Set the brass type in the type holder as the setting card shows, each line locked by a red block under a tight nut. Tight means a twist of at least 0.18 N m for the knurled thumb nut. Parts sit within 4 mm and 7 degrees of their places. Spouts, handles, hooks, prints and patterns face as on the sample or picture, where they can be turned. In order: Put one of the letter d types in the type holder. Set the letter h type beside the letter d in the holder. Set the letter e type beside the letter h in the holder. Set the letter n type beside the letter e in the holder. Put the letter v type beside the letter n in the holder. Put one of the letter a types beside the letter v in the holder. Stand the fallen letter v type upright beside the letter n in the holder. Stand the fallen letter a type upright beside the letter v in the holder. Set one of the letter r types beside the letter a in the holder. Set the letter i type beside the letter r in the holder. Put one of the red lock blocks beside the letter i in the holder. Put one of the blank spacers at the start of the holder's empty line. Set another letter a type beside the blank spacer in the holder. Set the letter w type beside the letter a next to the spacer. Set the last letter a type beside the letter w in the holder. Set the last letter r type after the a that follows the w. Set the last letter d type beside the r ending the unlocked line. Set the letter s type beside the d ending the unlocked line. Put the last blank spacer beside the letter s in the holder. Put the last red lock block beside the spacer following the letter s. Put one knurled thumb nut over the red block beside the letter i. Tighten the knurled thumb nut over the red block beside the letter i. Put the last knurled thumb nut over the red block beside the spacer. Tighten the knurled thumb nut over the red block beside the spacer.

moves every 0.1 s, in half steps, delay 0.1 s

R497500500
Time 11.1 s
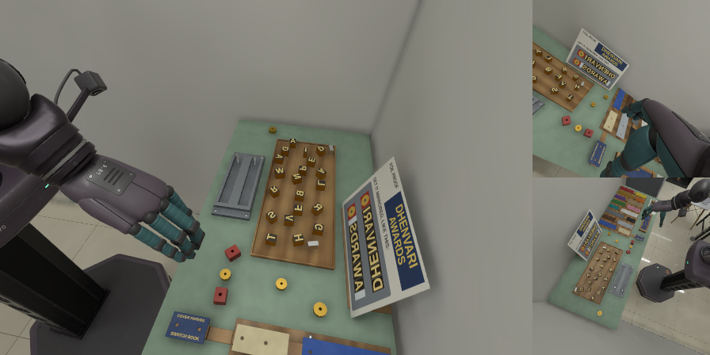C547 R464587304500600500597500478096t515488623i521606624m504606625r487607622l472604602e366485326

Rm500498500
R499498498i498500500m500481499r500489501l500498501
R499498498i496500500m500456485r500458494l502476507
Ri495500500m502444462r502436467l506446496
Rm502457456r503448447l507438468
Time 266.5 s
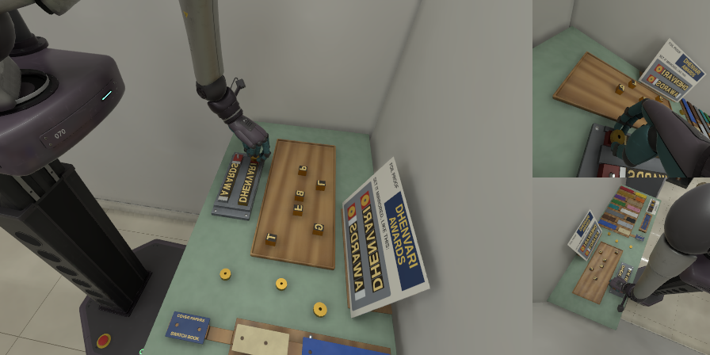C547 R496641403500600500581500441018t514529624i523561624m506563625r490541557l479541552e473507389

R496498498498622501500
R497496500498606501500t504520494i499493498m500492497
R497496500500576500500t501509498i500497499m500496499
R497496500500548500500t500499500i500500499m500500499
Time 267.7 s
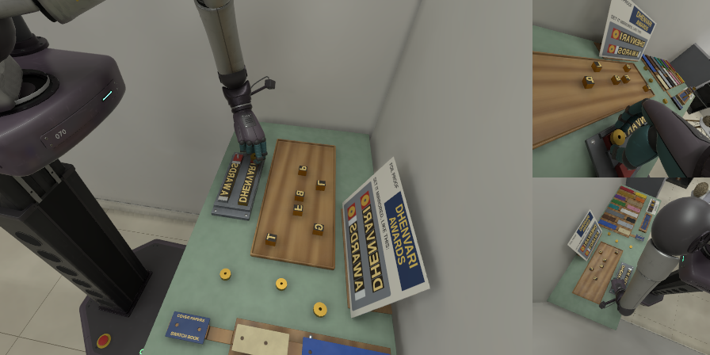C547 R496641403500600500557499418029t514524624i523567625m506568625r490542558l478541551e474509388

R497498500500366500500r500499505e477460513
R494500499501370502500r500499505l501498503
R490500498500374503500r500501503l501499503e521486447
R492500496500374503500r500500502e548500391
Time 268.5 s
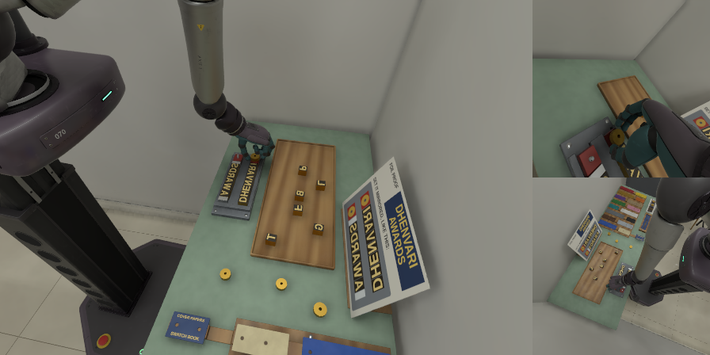C547 R495641403499600499587501549031t515524624i524570625m507570625r490540565l479538558e480504366

R502498496502406499500t500504500
R502498493502440499500t500499500i500497500m500495500
Rm499500500
Ri500497501m500501500
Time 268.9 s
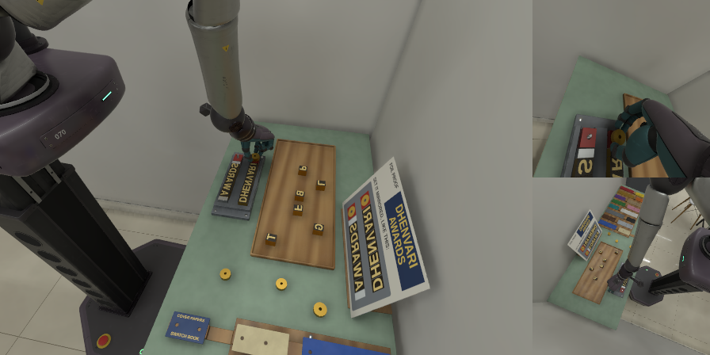C547 R495641403500600499553501585024t515527624i524566625m507565626r490540566l479539560e483507348

R502498499i500497500
Ri500496500
Ri500495500
Rt501506499i499498499m500497499
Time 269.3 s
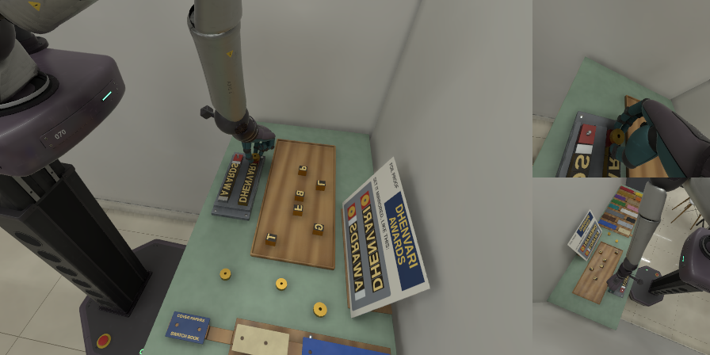C547 R495641403500600500551501586025t515525624i524563625m507566625r490540566l479539560e483507347

Rt501514497i499494498m499493498r500500497l500500498
Rt502520494i498491496m499490496
R499498498502516499500t501510497i499494498m500496498r500500497l501500497
R498498501502542499500t501511497i499493498m500495498r500500497
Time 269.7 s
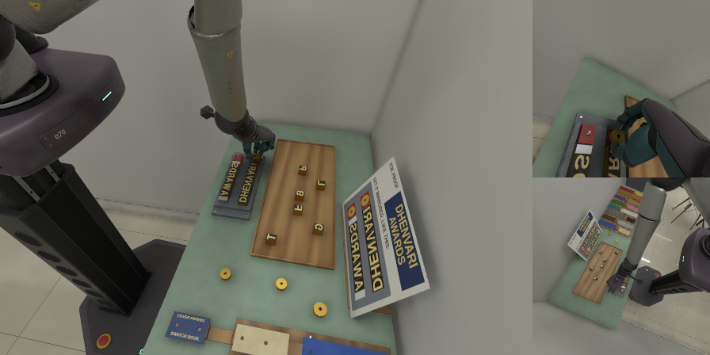C547 R495641403499600500552500586019t515529624i524562625m506563624r490540564l478539558e483507348

R498498501500574500500t501512497r500500497l501501498
R500496500499600498500t501513497i499492498m500494498r500500497l500500498
R499498498499616498500t503517495i498491497m500493497r500500497l500500498
R500498497497624497500t504520494m500492497l500500498e455490657
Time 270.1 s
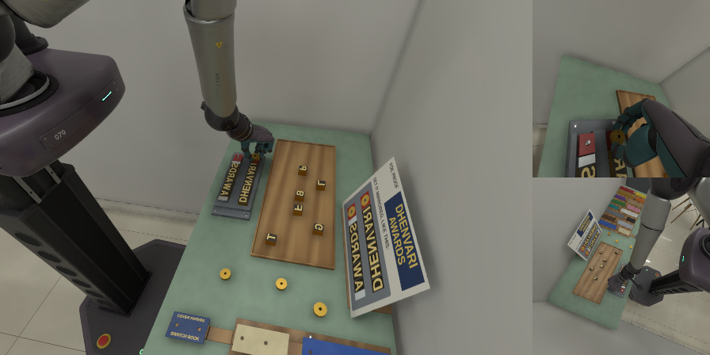C547 R495641403499600501576500565019t513528624i524561625m506563624r490540561l479540556e481505360

R499498496499626498500t505522493i498491497r500501497l500501498
R500496497499628498500l500501498e454502617
R499496498499630498500l500501498e471510575
R499496498499632498500
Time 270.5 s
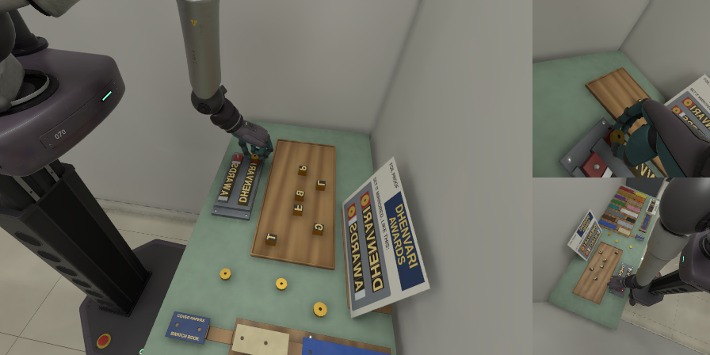C547 R496641403500600501600500492018t514528624i524560625m506562624r490541557l479541553e474504385

R497496500497636500500r499501499l500501498
R497498500498638501500
R497498500498638501500
R497498500500624503500m499492497r500502499
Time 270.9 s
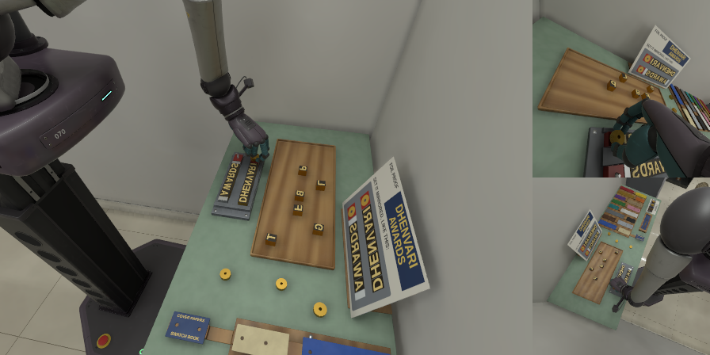C547 R496641403501600500567499426018t513528624i524560625m506563624r490542556l478542551e475510388

R496496501501604502500t504516496i499493498m499494498r500501499
R496496501501570502500t501505499i499498499m500498499r500499500
R497498500500542500500t500498500i500501500m501501500r500499501
R497498500500518500500t500496500i500502500m501503500
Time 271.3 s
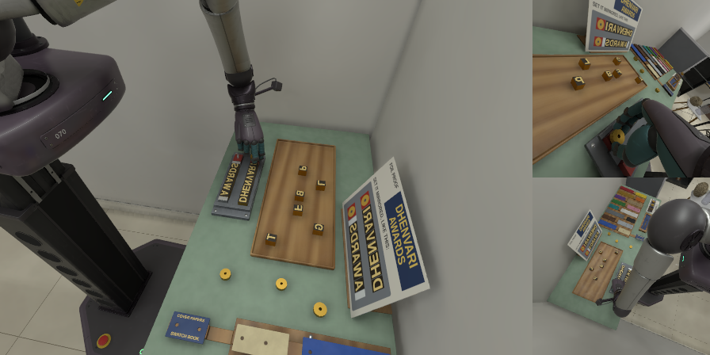C547 R496641403500600500518500402019t513529624i524562625m506564625r490542556l478542550e478515385

R497498500500498500500t500494500i500504500m500504500
R497498500500470500500t500496500
R497498500500442500500t500498500
R499498498500410500500t501500500i500503500m500501500r500499502l500499501
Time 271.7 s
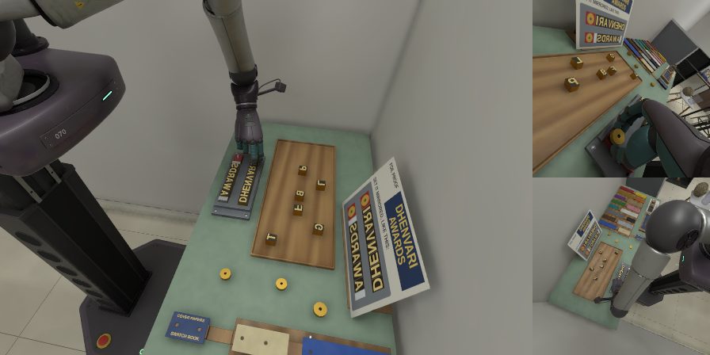C547 R496641403500600500522500402028t513523624i524566625m506568625r490542557l478542551e477514385

R499498498500386500500i500503500m500501500r500499504l501497503
R499498498500372500500t502500500i500503500m500501500l500499504
R497498500500366500500m500501500r500499506l500499503
R496498498500368500500l500500506
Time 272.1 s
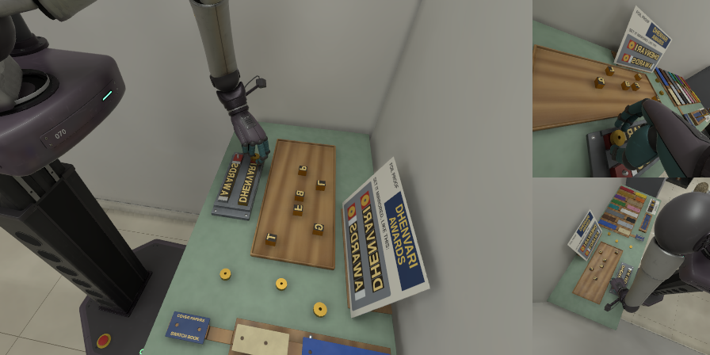C547 R496641403500600499575500434030t514523624i524569625m506569625r490541560l478540554e473507388

R493498498501372502500m500501500r500500504
R492500499501374502500r500500502e527488432
R493498498501376502500r500500502e544500392
R496498498503376500500
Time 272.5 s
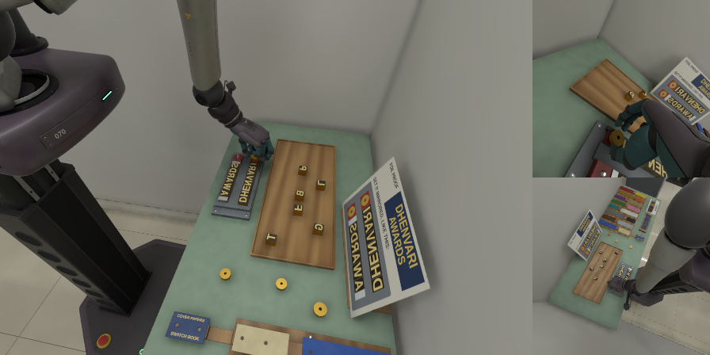C547 R496641403499600499600501501031t515523624i524569625m506570625r490540565l478540559e476504380

R497498500504374499500
R497498500504380499500t500503500i500495500m500496500
R499498498502392499500
R502498496502420499500i500495500m500496500
